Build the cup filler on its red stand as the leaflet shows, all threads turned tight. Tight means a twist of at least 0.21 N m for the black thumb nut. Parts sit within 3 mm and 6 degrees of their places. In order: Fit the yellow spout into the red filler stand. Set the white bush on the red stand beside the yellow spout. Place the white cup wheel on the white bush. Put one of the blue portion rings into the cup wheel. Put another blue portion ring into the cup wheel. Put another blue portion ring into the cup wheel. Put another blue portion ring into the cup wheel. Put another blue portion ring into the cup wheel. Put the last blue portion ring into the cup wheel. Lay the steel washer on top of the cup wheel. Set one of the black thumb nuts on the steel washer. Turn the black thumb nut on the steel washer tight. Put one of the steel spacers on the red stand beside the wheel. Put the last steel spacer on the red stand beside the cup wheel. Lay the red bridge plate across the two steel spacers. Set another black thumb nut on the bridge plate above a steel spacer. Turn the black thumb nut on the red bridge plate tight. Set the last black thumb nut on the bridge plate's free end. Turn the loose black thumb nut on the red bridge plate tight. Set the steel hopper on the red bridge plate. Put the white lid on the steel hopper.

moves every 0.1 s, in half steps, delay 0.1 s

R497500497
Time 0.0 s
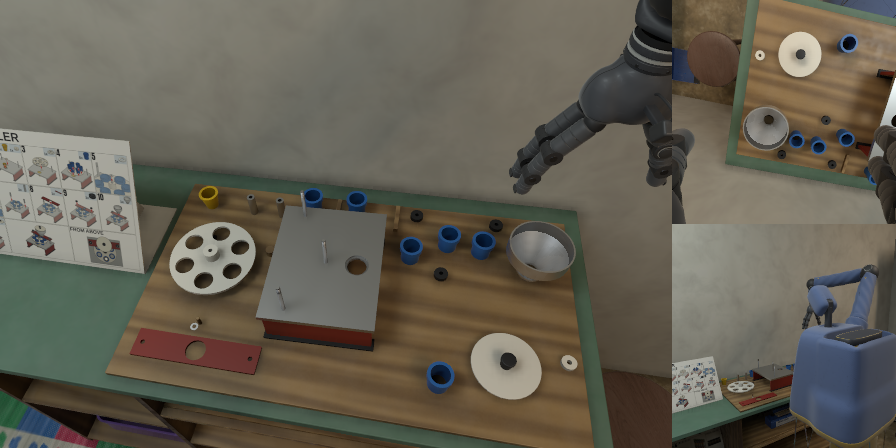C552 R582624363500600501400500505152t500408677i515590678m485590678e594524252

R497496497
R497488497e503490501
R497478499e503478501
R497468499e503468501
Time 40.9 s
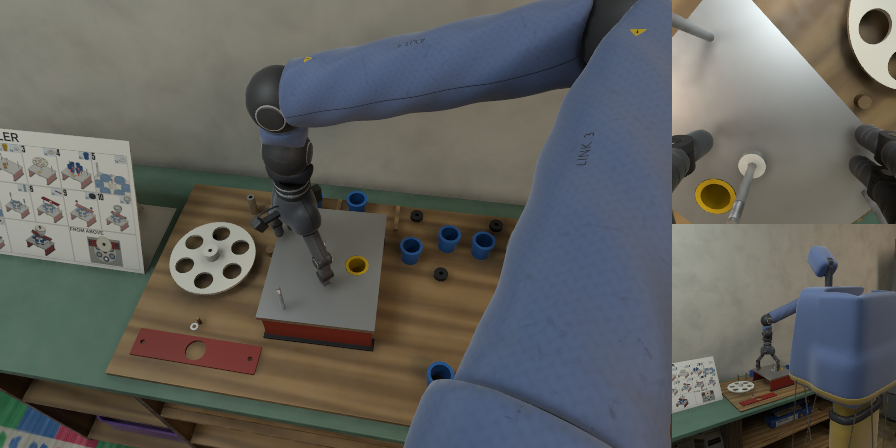C552 R476693384500600501445500584124t500425677i515572678m485572678e571566354

R414502520t500507500i500489500m500488500e423504536
R413500522t500508500i500489500m500488500
R412500520t500508500i500489500m500488500
R412502520t500508500i500489500m500488500
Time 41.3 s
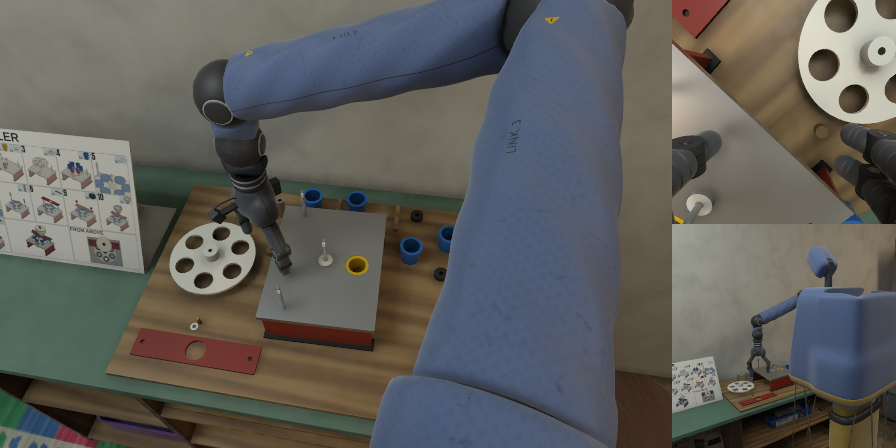C552 R456693390500600500446500584100t500434677i515558678m485556678e554567362

R410504521t500509500i500488500m500488500e418506527
R412506520t500509500i500488500m500488500e415504524
R415510522t500509500i500488500m500488500e418508520
R424516519503502501500t500509500i500488500m500488500
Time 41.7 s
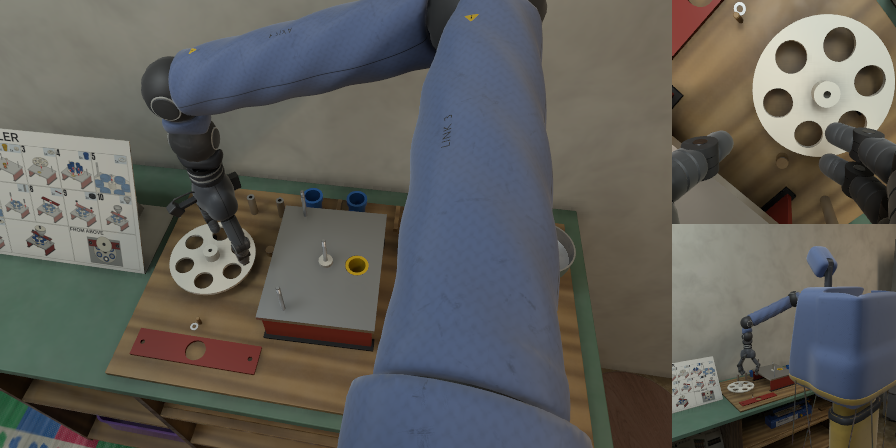C552 R437694395500600500446500584076t500444677i515544678m485542678e536569368

R437518514t500511500i500488500m500489500
R456524508t500512500i500494500m500495500
R472524505t500512500i500494500m500496500
R485518501t500512500
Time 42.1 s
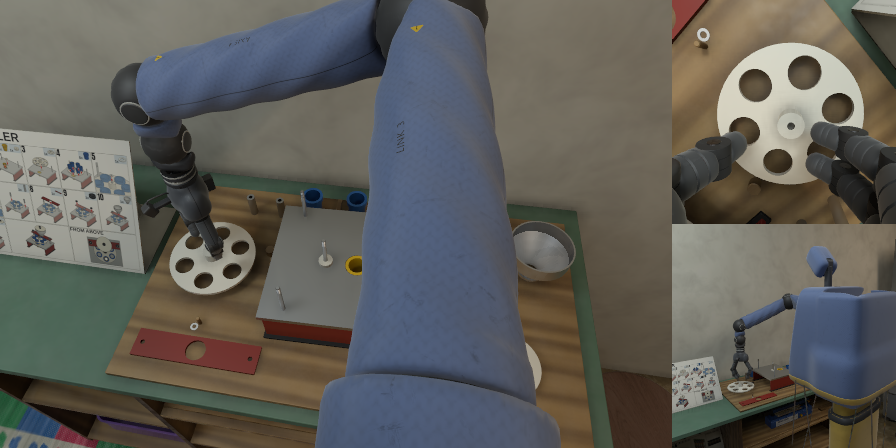C552 R425699398500600500447500585052t500457677i515533678m485531678e523573371

R496510499t500501500m500497500
Rt500503499i500495499m500496499
Rt500501500i500499500m500499500
Rt500506499i500498499m500498499
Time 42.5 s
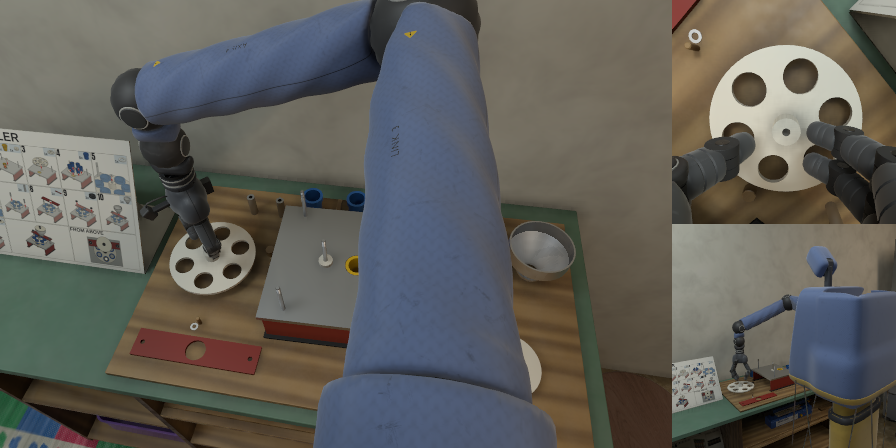C552 R424700398500600501447499585042t500463676i515528678m485528678e521575371

R497508497t500503500i500502500m500502500
R497522497t500501500i500501500m500501500
R497534499t500502500i500502500m500502500
R497540499
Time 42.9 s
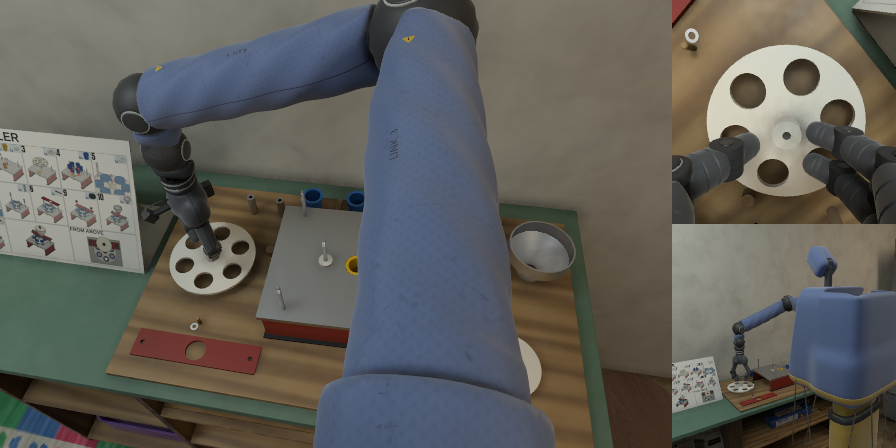C552 R424702398500600501447499585039t500467676i515529678m485528678e521576371

R497536499e492518502
R499530498
R499518498
hold
